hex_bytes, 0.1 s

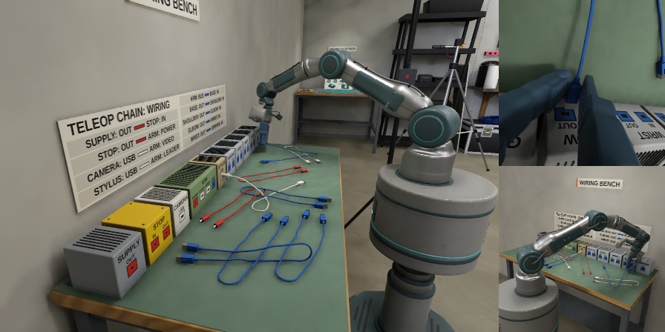R 64 374 1374, -7 96 -26, -25 -27 -93, 15. Base. Camera 1239, 0 34 94, 100 0 0

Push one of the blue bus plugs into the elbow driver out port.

7E17F07FA800800800FF7800800800
